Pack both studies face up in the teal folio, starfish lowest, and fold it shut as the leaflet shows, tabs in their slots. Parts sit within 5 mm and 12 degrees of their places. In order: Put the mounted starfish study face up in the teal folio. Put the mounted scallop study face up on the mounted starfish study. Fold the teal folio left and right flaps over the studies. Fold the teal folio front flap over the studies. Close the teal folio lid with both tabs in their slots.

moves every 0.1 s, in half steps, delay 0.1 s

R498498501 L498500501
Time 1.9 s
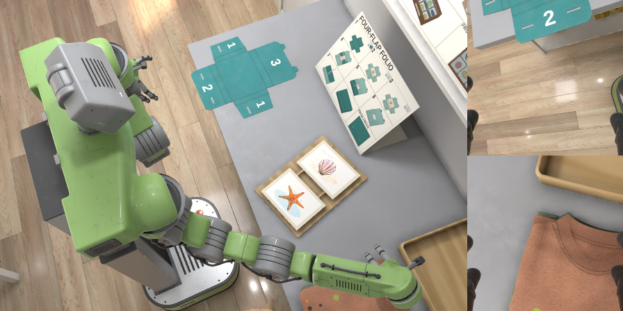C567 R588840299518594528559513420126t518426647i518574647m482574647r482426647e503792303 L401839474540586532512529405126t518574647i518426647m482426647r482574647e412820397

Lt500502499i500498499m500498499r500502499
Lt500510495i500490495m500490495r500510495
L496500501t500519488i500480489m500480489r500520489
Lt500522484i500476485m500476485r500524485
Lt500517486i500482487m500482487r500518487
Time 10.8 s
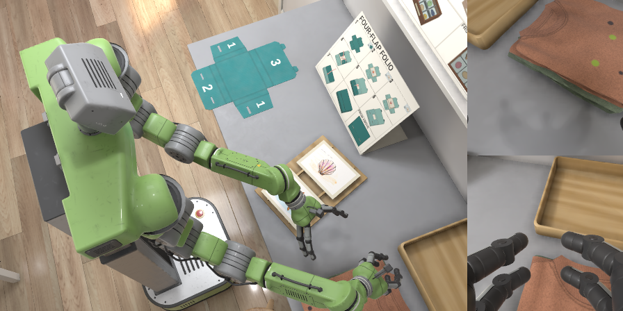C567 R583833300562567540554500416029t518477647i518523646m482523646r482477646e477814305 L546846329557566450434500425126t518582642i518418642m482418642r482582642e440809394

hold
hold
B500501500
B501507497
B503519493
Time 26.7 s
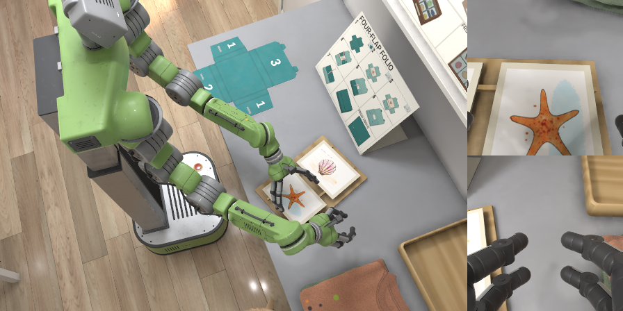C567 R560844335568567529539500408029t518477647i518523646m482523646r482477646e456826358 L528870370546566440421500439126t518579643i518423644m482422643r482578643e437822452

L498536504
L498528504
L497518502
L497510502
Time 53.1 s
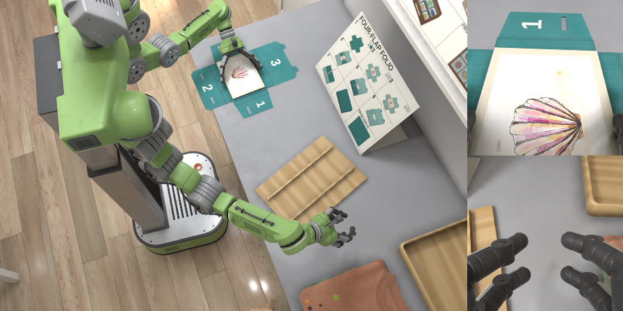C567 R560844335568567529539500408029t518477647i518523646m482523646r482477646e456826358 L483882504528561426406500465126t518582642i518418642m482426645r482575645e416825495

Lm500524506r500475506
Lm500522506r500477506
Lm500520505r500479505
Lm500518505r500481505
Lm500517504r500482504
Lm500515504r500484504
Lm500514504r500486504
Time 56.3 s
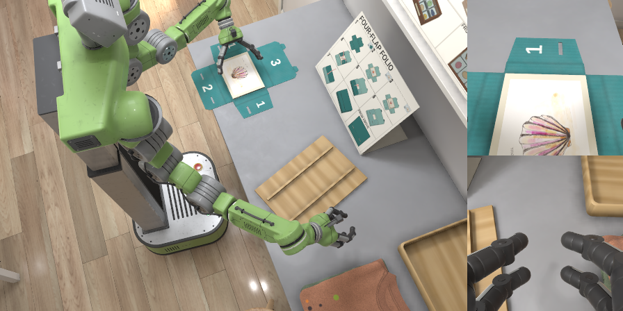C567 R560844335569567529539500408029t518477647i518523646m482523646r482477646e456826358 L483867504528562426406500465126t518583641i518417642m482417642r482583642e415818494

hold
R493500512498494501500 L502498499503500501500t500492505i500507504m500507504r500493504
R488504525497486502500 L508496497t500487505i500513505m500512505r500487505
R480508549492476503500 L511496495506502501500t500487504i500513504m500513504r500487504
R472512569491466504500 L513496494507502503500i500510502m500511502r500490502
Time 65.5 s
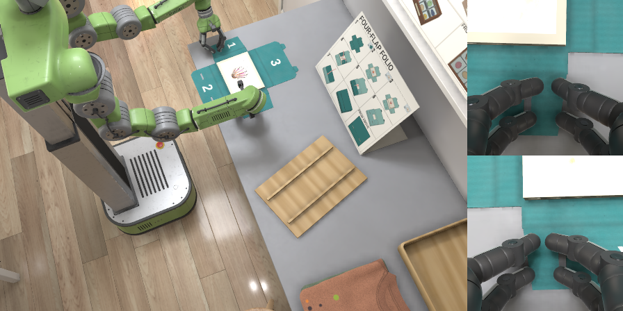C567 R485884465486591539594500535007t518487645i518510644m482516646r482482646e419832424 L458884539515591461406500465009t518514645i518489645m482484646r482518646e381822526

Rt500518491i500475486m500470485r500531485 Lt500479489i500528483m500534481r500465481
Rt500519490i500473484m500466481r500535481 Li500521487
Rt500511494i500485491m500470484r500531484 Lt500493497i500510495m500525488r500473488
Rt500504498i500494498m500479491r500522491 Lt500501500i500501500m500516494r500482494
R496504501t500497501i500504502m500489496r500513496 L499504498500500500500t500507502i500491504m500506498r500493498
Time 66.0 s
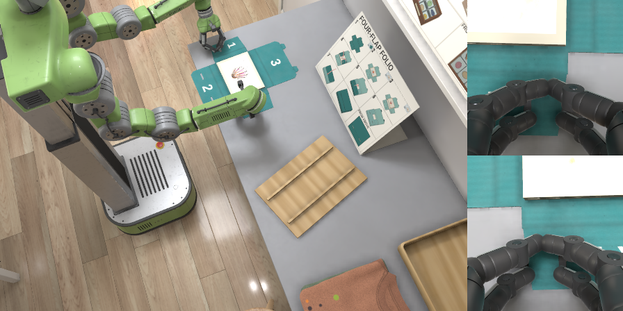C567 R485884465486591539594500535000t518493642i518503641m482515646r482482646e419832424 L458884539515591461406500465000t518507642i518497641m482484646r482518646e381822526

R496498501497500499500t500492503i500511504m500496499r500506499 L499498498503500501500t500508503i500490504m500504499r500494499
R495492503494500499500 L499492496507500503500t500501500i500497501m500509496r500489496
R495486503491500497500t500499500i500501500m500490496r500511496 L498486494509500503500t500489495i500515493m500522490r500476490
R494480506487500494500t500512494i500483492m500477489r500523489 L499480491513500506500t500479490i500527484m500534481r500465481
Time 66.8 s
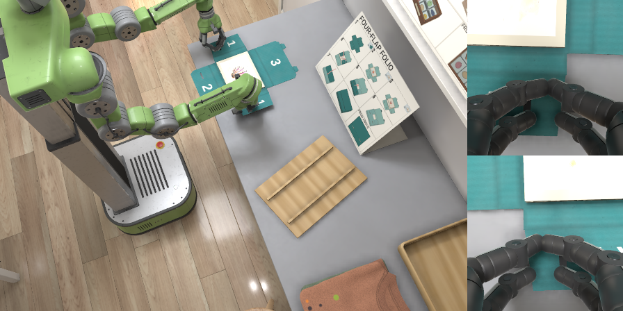C567 R484879466490596527594500534000t518493642i518503641m482516647r482483646e418831427 L458879537510596474406500465000t518507642i518496641m482484647r482517646e381821523

R492474517477500491500t500494502i500508503m500492497r500507497 L505474482524500508500t500508503i500490504m500504499r500495499
R491476518476498489500t500492503i500510504m500495498r500505499 L506476479524500508500t500506502m500505498
R490478521476498489500t500494502 L506478477523500509500t500494498i500508497m500517493r500483494
R490482521477500491500t500506498i500492497m500483493r500517494 L506480477523500509500t500483492i500523488m500529485r500471486
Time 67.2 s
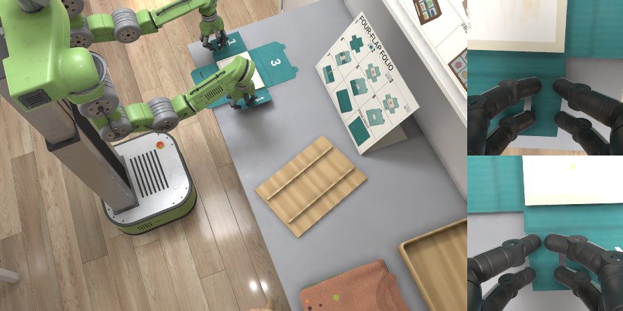C567 R484875469497599510594500535006t518488644i518509643m482516647r482483646e417828431 L459875535504599491406500465011t518515645i518488645m482484647r482517647e383818519

R490484521478500493500t500517492i500477488m500474486r500526486 L507484478523500509500t500480490i500528484m500528484r500472484
R492486517481500493500t500520490i500473484m500473484r500527484e504494524 L505488482519500507500t500508504i500490505m500493504r500506504
R494490513487500494500t500494504i500509505m500506504r500495504e502498518 L503492486513500506500t500510504m500491505r500507504
R497498502496500498500t500492503i500508504m500506503r500496502e503502505 L499498496503500501500t500506502i500493503m500496502r500503501
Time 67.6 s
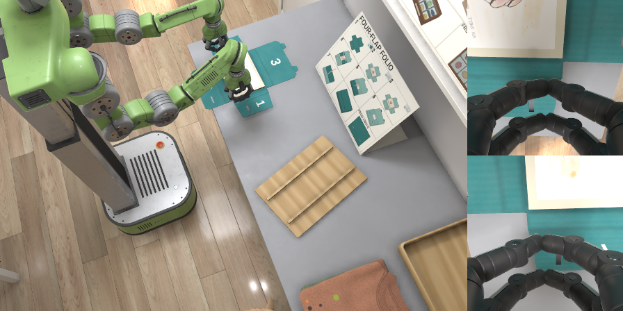C567 R482871473502600495594500535000t518493642i518503641m482504642r482494642e417826437 L461871531498600506406500465000t518508643i518496642m482495643r482507643e386816515

R501504490509500503500i500507503m500504502e503504491 L496504508491500497500t500502501i500496502m500497502r500503501
R504512481519500507500t500499502i500505503m500504503r500497502e504512478 L488514518481500493500t500498501i500499501m500499501r500501501e495504511
R508520476523500509500t500505498i500493497m500492497r500508497 L488518522476500489500
R506524477523500509500t500515493i500479489m500479489r500521489 L490522521476500489500t500499499i500502499m500503499r500498499
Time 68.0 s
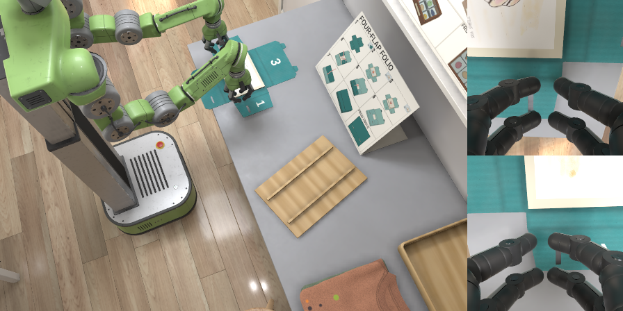C567 R483872472501600499594499535009t518486646i518511645m482510645r482490645e417828435 L460872532499600502406500465011t518515646i518487646m482489646r482511646e385817516

R504522481522500507500t500499501i500502501m500503501r500497501 L492524517478500493500t500491495i500515493m500516493r500485493
R501516487516500506500t500498501i500502502m500498500r500501500 L493518512485500496500t500499500i500501500m500500501r500500501
R501508494t500497501i500505502m500501500r500498501 Lt500498500i500503499m500503499r500497499
Rt500498501i500505502m500504501r500496502 L498500501t500493498i500509496m500512494r500488495
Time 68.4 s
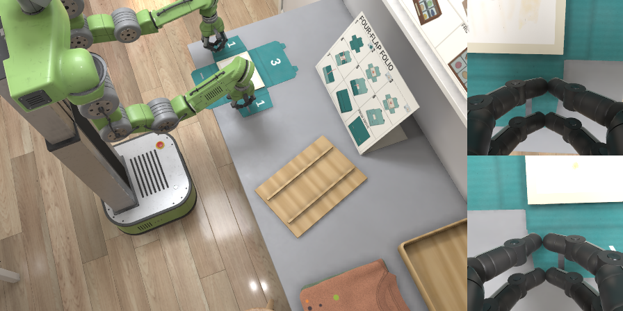C567 R484877468495599513594500535002t518489645i518507644m482507645r482492645e417830430 L459877535504599487406500465000t518509644i518495643m482494645r482507645e383819519

Rt500501500i500499500m500498499r500501500 Lt500501501i500496502m500496501r500503501
Rt500508497i500488495m500488495r500511495 Lm500495502
R501500494502500499500t500507497i500489495m500489495r500511495 L498500504499500498500t500509502i500488503m500489502r500511502
R508502490506500501500t500498500i500501500m500501500r500500499 L499502513496500498500t500509501i500489501m500489501r500511501
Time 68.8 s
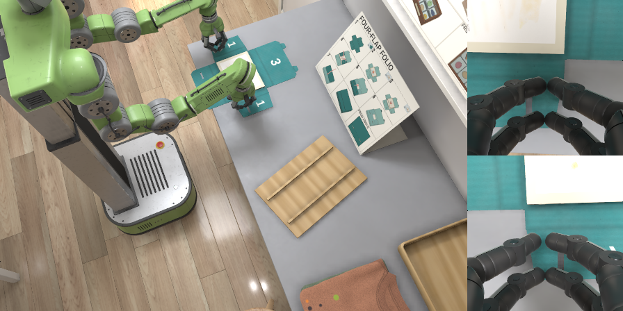C567 R484877468495599514594500535000t518491644i518506644m482506644r482493645e417830430 L459877535505599487406500465003t518510646i518491645m482491646r482509646e382819520

R517504479512502504500t500491502i500512503m500511502r500490502 L499504527488500496500
R529508468520502508500t500489502i500515503m500514502r500487502 L501506545481502493500t500503500
R534514461523500509500t500492502m500512502 L502512557477500491500
R535516462524500508500m500506501 L503516558476500489500
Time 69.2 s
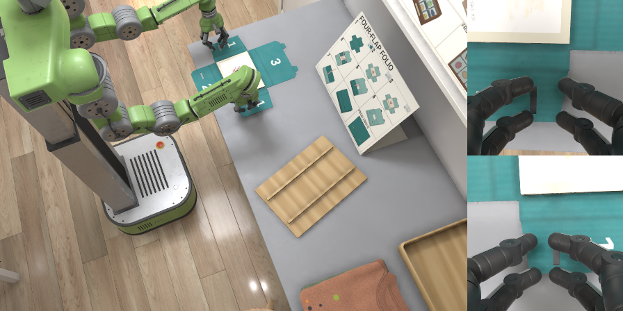C567 R487878465492597522594500534013t518484646i518513646m482514645r482486646e420830428 L459878540507597479406500465022t518519647i518481646m482481647r482519647e383819523

R524518474519500507500 L502520542480500492500
R509522489 L501522519
R499520498 L498520501
R496512501 L498514497
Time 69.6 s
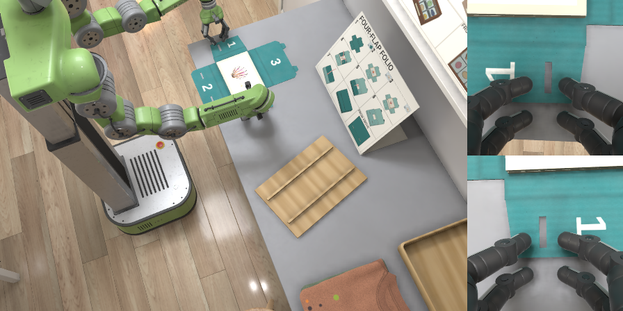C567 R493882460487593534594501535023t518480647i518520646m482519646r482480646e425830424 L460882549512593466406500466023t518519647i518481646m482480647r482520647e386819531

R497506499 L498506497
hold
hold
Rr500501500
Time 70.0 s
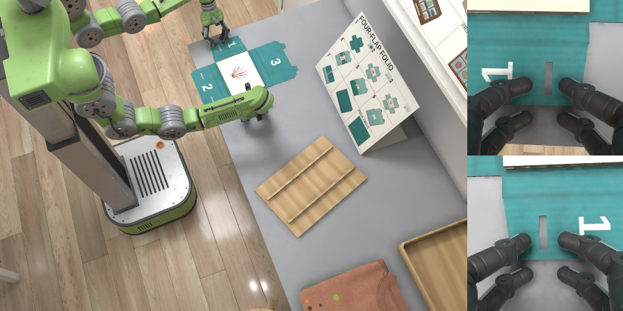C567 R492884460487593533594500535023t518480647i518520646m482519646r482480646e425830424 L460884549512593467406500466023t518519647i518481646m482480647r482520647e386820530

hold
R497500502m500501501 L498502497
R494500506 L497502492
R493500507502500499500r500501501e499498503 L498502489e499512496
R493500507 L499500488
R493502507 L501500490
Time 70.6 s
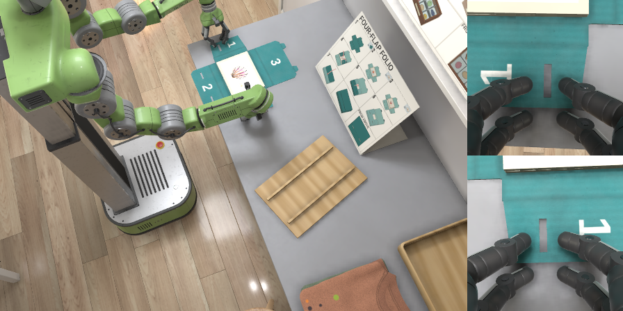C567 R492884461488593534594500534023t518480647i518520646m482519646r482481646e424830424 L460884548512594467406500466023t518519647i518481646m482481647r482519646e385820530

R496502508r500499500 L502500492
R496500505r500498500 L500500493
R496498505500500500500 L500498493
R494494506 L502494492500500500500
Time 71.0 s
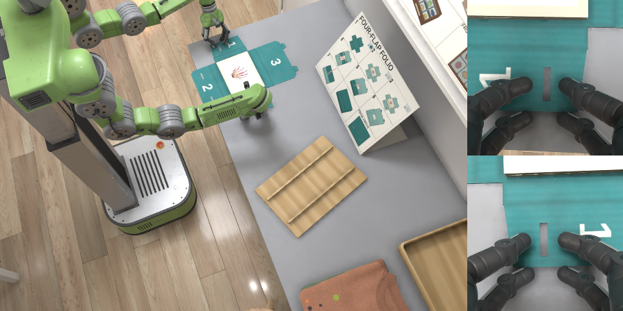C567 R492884462488594533594500535023t518480647i518520646m482519647r482482646e424830425 L460884547512594467406500465023t518519647i518481646m482481647r482519646e385821529

R496490508497500499500 L502490492503500501500
R496486508497500499500r500498500 L502484492503500501500
R494480509494500499500 L502480489506500501500
R493478512493500497500r500498501 L504478488507500503500
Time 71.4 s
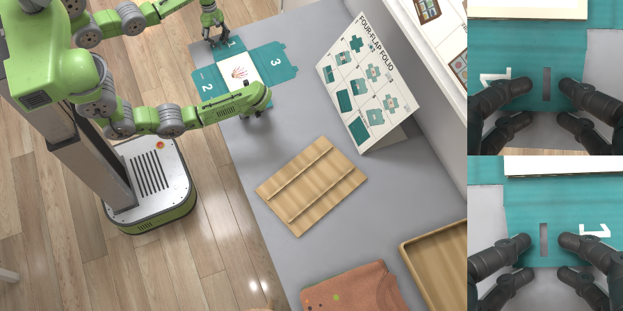C567 R492882462489594531594500535023t518480647i518520646m482519647r482481646e423830425 L460882546511594469406500465023t518519647i518481646m482481647r482519646e385820528

R494476513493500497500m500502500 L503476486507500503500
R493476514493500497500r500498501 L504474485507500503500
R491474516492500498500r500498501 L505474482508500502500
R492474517492500498500 L505474482508500502500
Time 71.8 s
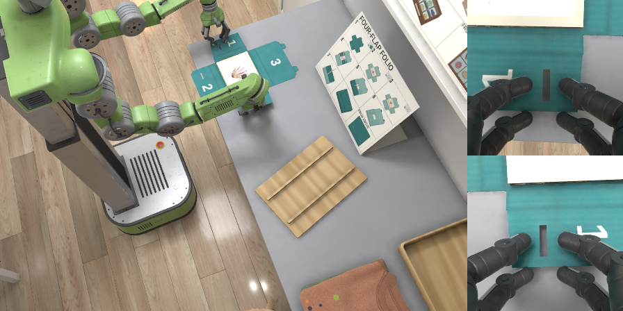C567 R491878463491596525594500534023t518480647i518520646m482519646r482481646e423828427 L461877545509596475406500465023t518519647i518481646m482481647r482519646e386819527

R492476517493500497500 L505476482507500503500m500499500r500501501
R492478517493500497500m500501501 L505478482507500503500
R491482516494500499500 L503482483507500503500
R494486513496500498500 L503486486
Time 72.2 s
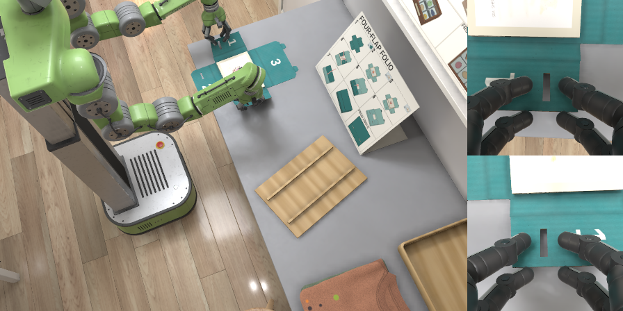C567 R490873466493598520594500534023t518480647i518520646m482520646r482481647e422826429 L462873542507598481406500465023t518519647i518481646m482481647r482519647e386817524

R494492509497500499500 L502490489501500502500
R495498503500500500500r500498501 L501498494500500500500
R498506497503500501500 L498506501497500499500
R501514490507500503500 L496512508493500497500r500502500
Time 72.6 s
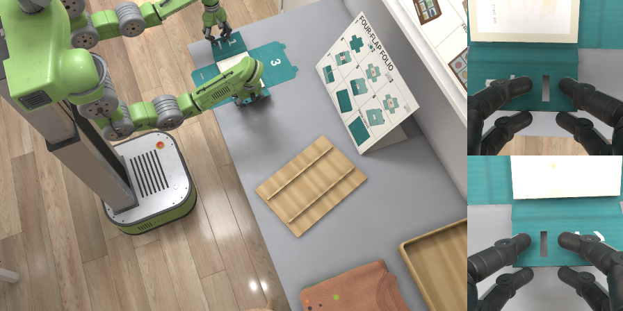C567 R489871468494598517594500535023t518480647i518520646m482520647r482480647e422825430 L462871541506598483406500465023t518519647i518481646m482480646r482519647e387816523

R503518486508500504500 L493518512492500496500
R503520486509500503500 L494520513492500496500
R502518489508500502500 L495518511493500497500
R500514493r500498500 L494512506494500499500r500502501
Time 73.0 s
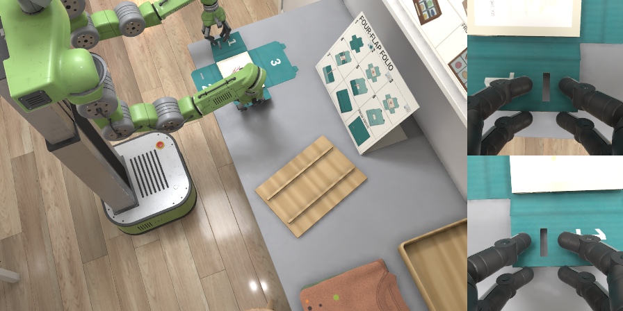C567 R490874465492597522594500535023t518480647i518520646m482520647r482480647e423826428 L462874543508597479406500466023t518519647i518481646m482481646r482519646e386817525

L497506502m500499501
hold
L499500498499500498500
hold
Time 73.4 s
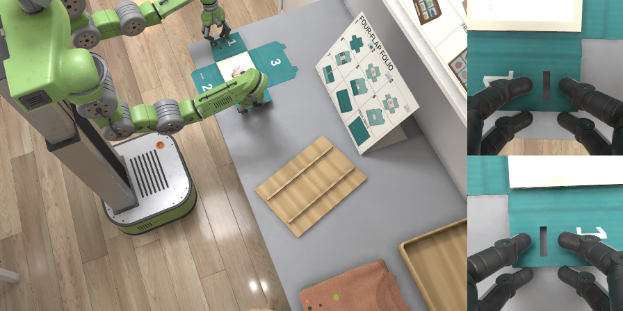C567 R491876464492597523594500534023t518480647i518520646m482520647r482480647e423827428 L461876544508597477406500466023t518519647i518481646m482481647r482520647e386818526

hold
R501500494503492498500 L496498505499508496500r500501500
R502498484508482494500m500500499 L492498510499518491500
R496498476513466487500r500499500 L484498516499532481500r500499500
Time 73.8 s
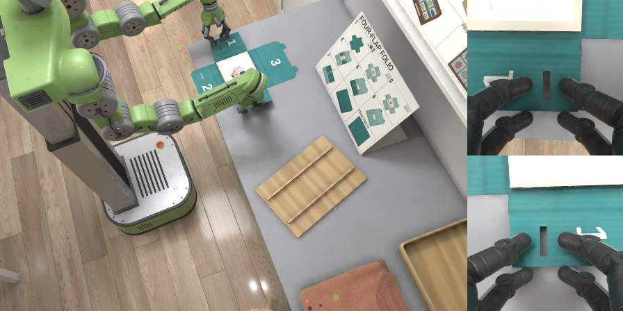C567 R491876464492597524593499536023t518480647i518520646m482520647r482480647e422827427 L461876545509597476405501467023t518519647i518481646m482481647r482521647e386818526

R488498472517454482500r500501500 L476498514499546474500
R484500469522446478500 L469498511499556469500
R483500471523442477500m500500501 L467500512498558468500
R484502472522440476500r500501500 L469502511498560468500
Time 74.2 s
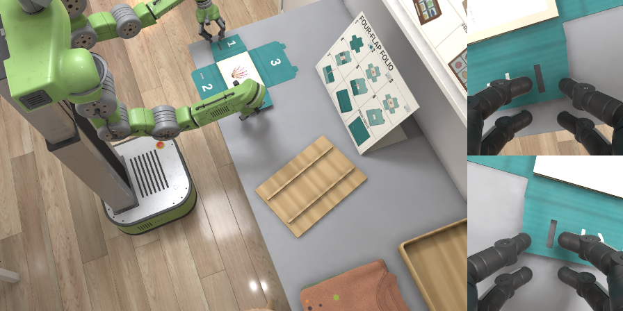C567 R490876459494594533578483561023t518480647i518520646m482520646r482480647e418831423 L457875547517594472401517497023t518519647i518481646m482480647r482520647e380822526

R485504474521440477500 L473504511498560468500
R487506480521440477500 L478504507498562468500
R488508486522440476500 L482508502498560468500
R489510495522440476500 L491508497498560468500
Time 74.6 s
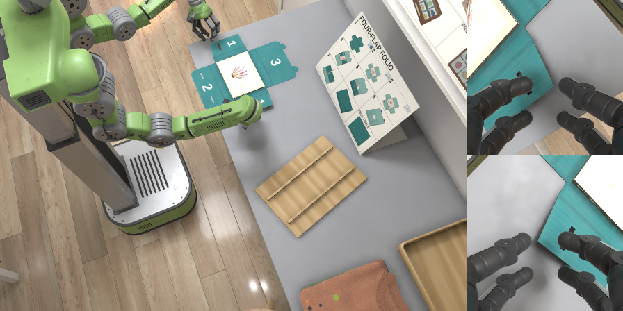C567 R487876454493589545542461582023t518480647i518520646m482520647r482480647e415834419 L452876549524589461415539536023t518519647i518481646m482480647r482520647e375826528

R492512503522440476500 L494512492498560468500
R494512509521442477500 L501514490499558469500
R495514511520446479500 L502514489500554471500
R496510508516458484500 L503510491499542477500
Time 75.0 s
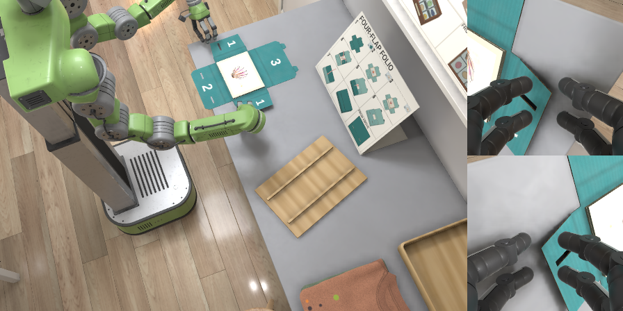C567 R485879455487583555498445583023t518480647i518520646m482520647r482480647e417836417 L451879548525583450448555565023t518519647i518481646m482480647r482520647e375828530

R496506505509474489500 L500506493500526486500
R497502502504488495500 L499502496500512493500
hold
hold
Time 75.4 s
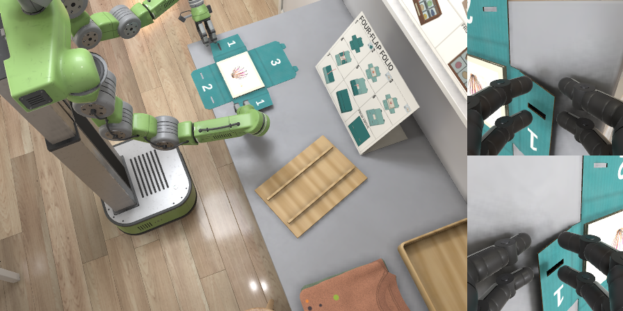C567 R484880456481580558476439576023t518480647i518520646m482520647r482480647e419836417 L452880546523580444470560574023t518519647i518481646m482480647r482520647e377828532

R497498499500500500500
hold
R498500501 L499502496
R498504501 L502506492
R498508504 L505510482
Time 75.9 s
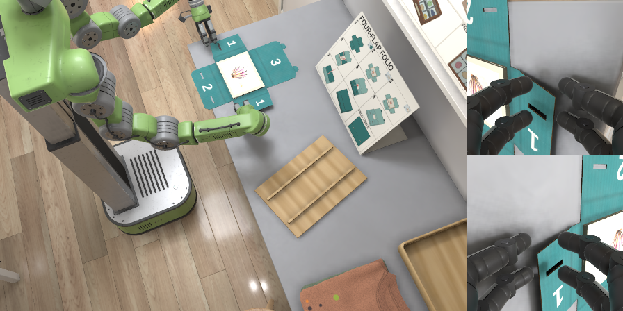C567 R484880456481580558476439576023t518480647i518520646m482520647r482480647e419836417 L452880546523580444470560574023t518519647i518481646m482480647r482520647e377828532

R498510508 L509512477
R494510516499500498500 L508512476
R491506523 L508506476
R488494525502500499500 L506496479
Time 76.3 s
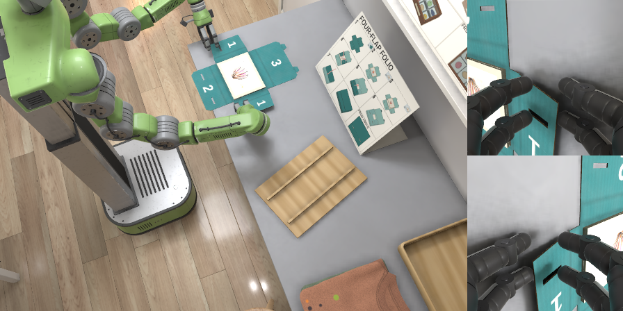C567 R484882458481580557475440576023t518480647i518520646m482520647r482480647e419837418 L454883542523580444470560574023t518519647i518481646m482480647r482520647e377830530

R488482525506500501500 L504484485497500499500m500500499
R489468524509500503500 L503468486491500497500
R491460523515500504500 L503458483486500493500
R489456524521500506500 L504456478480500492500
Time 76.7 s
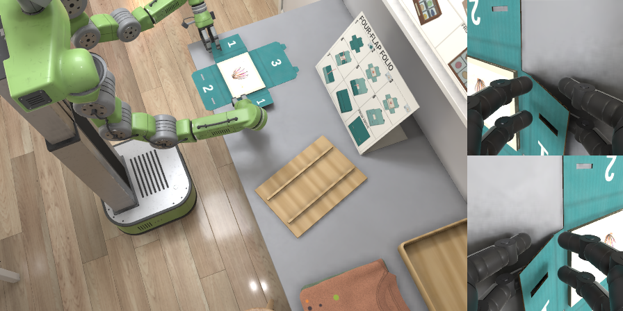C567 R482880464481578560476437574023t518480647i518520646m482520647r482480647e417837419 L455880538523578442470562572023t518519647i518481646m482480646r482520647e377829529

R487460528524500508500 L507458471477500491500r500499499
R486466533528500510500r500502499 L509464467473502489500
R484474537531500511500 L512470463469502487500
R484482537534500511500 L512480463467500486500r500497499
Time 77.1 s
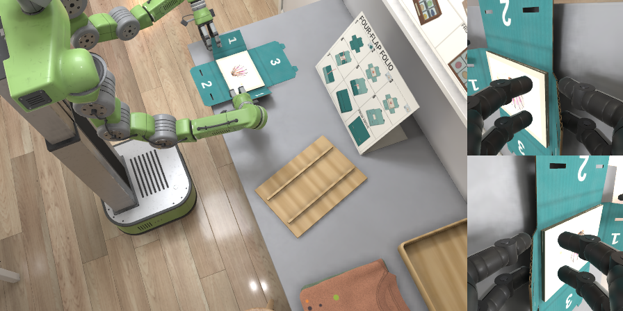C567 R480871470477566571479425563023t518480647i518520646m482520647r482479647e417836419 L457872533528567431475574562023t518519647i518481646m482480646r482521647e377827529

R484490534531500511500r500503499 L513488465468500488500
R489496527524500508500 L508496473474500491500
R492498517517500503500 L504498481484500494500r500496499
Rr500503500
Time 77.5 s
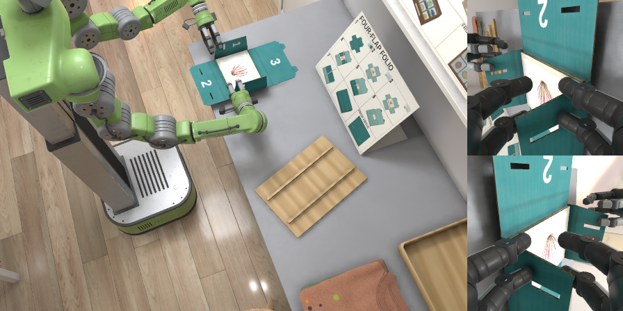C567 R477869477473549583485413547023t518480647i518520646m482520647r482479646e417837419 L460869526533549419482587545023t518519647i518481646m482480646r482521646e378828530

R495498503m500499499r500504500 L498498494m500501500r500495500
Rm500498499 L499500496499500498500m500502500
Rr500505500 L499500496
Rr500506500 Lm500503500r500494500
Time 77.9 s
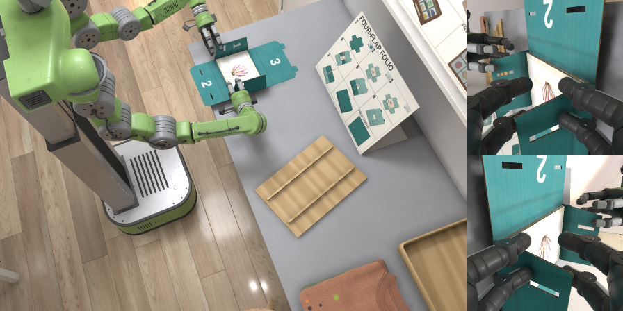C567 R477868478473546585486411544023t518480647i518520646m482521647r482478647e417837419 L460868525534546418482589543023t518519647i518481646m482479647r482521647e377829530

R498500501501498502500m500497499
R497502502r500507499 L498502497m500504499r500493499
R497506502m500496498 L498506497
R497512502r500507498 L498512497
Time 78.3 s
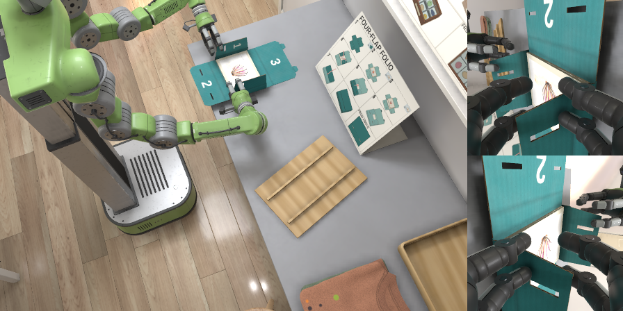C567 R477868478472546584486411544023t518480647i518520646m482521647r482479647e417837419 L460869525534546418483589543023t518519647i518481646m482479647r482521647e377829530

R496518501r500508498 L498518497r500492498
R496520501500500500500 L499520498500500500500
R499520498497500499500 L498520501503500501500m500504498
R502514492488500496500m500495499 L494514506513500506500r500492498
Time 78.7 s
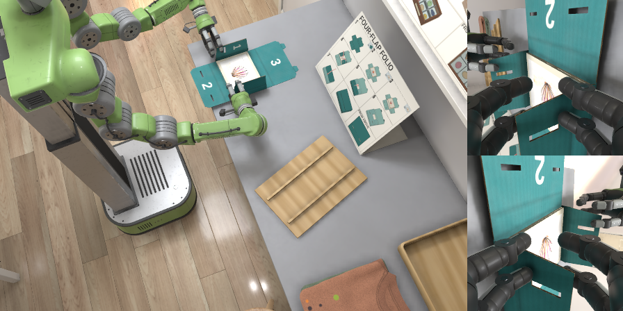C567 R477872478472546584486411544023t518480647i518520646m482521646r482480647e417837419 L460872525534546418483589543023t518519647i518481646m482479647r482521647e378830530

R503510483478500493500 L493508514523500509500m500504498
R506506479472500490500 L492504517527500511500m500503499
R506504479469500489500m500499500 L489506519529500512500m500501500
R506506477470500491500m500502501r500501500 L488506522529502512500m500498501r500499499
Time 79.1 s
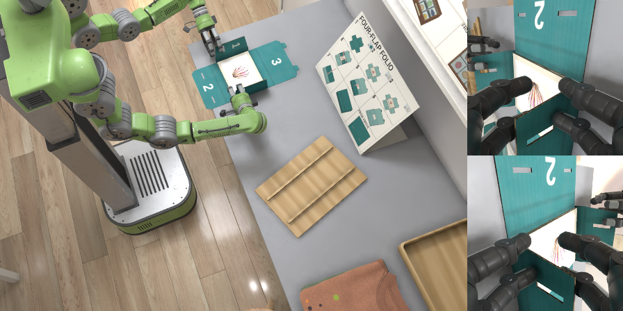C567 R478875475475558578482418555023t518480647i518520646m482517646r482485646e417837419 L459874527531558425478582554023t518519647i518481646m482483645r482515646e377829529

R508506473473500492500m500503501r500499500 L489506527527502511500r500501500
R509502470478500493500r500496501 L490500528520500508500m500498501r500504501
R510492472485500496500r500495501 L489494527513500506500r500505501
R506490477491500497500 L490490521509500503500r500504501
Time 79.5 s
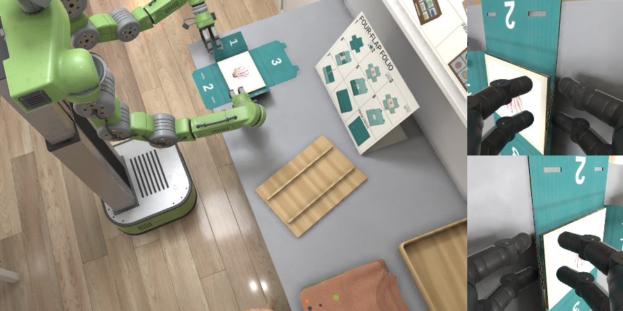C567 R480876469479573565478431569023t518480647i518520646m482519646r482484646e417836420 L457876533526573436473569567023t518519647i518481646m482481646r482515645e377828529

R503490483 L493490514
hold
hold
Lr500501500
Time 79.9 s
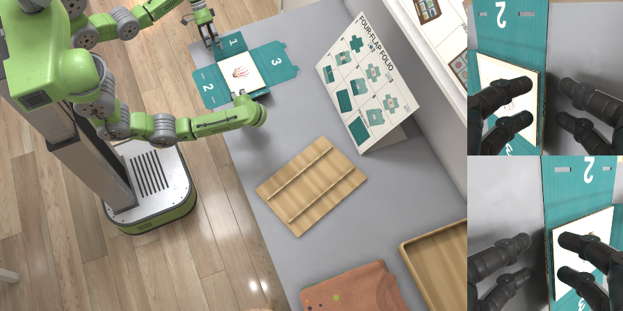C567 R481875466480576562477434572023t518480647i518520646m482519646r482481646e417835419 L455875536525576439472566570023t518519647i518481646m482481647r482519646e377827529

hold
hold
R498496501503500501500 L499494498499500498500
R499492503506498501500 L499490496496500498500
R500484507508498502500 L502484492493498497500
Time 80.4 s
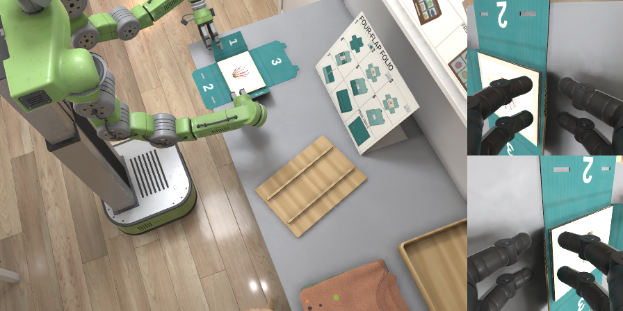C567 R481874466479575563477434571023t518480647i518520646m482519646r482481647e417835419 L456874536525575439472566570023t518519647i518481646m482481647r482520646e377827529

R498478511512498504500 L504480488488498496500
R493478519516500506500 L506480479483500492500
R491482526522500507500 L508482473477500491500
R488486529526500509500 L509486470474500491500
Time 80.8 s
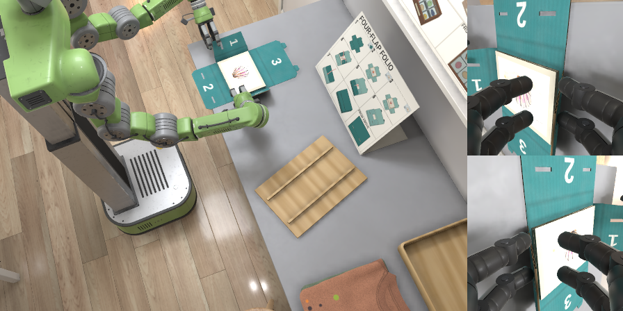C567 R481870469477568570479427564023t518480647i518520646m482519646r482481647e419834419 L457870533528568432474573563023t518519647i518481646m482481647r482520646e377826529

R488490529527500508500 L509490470473500489500
R487494528527500508500 L509496470475500488500
R488498525524500508500 L508498473476500489500
R491500518519500507500 L506500479481500493500
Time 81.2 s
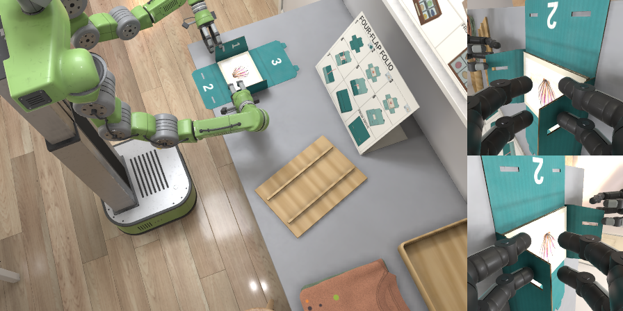C567 R479868476473552581483415550023t518480647i518520646m482519646r482480647e419835419 L459869527533553421480585549023t518519647i518481646m482481647r482520646e377827530

R493500512512500504500 L503500486488500496500
R494500506 L500500493495500496500
hold
Lr500499501
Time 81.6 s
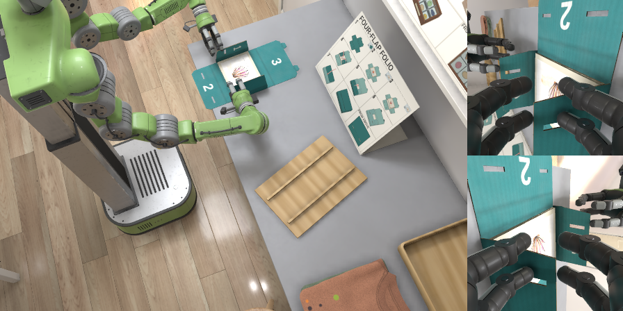C567 R478868478471546584486411543023t518480647i518520646m482519646r482480647e419836419 L460869524534546418483589542023t518519647i518481646m482481647r482520646e378828530

hold
Rt500503500i500498500m500498500r500503500 Lt500497500i500502500m500503500r500497500
Rt500505500i500495500m500495500r500505500 L499498498t500495500i500505500m500505500r500494499
R498496501t500505500r500505500 L498496497t500495500m500505500r500494499
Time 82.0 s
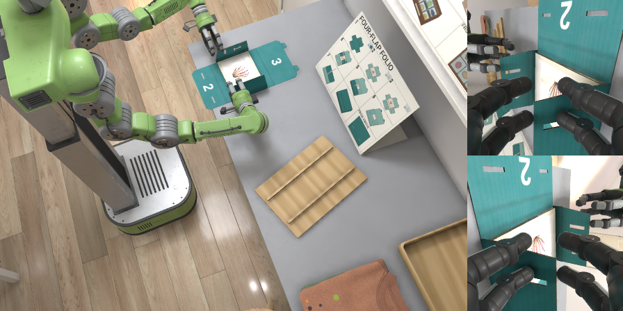C567 R478869478471546584485411543021t518482647i518519646m482519647r482481647e418836419 L460869524534546418483589542020t518517647i518481646m482482647r482519647e377829530

Rt500505500i500495500m500501500r500506500 L499496496501500502500t500495500i500505500m500500499r500494500
R497494502499500498500t500504500i500495500m500501500r500506500 L501496494i500505500m500499500r500495500
R497494502t500503499i500496499m500493498r500505498 L501494494503500501500t500496498i500507497m500510497r500492497
R496494505496500498500t500509496i500487495m500483494r500514494 L500494493506500501500t500488495i500517492m500521492r500482492
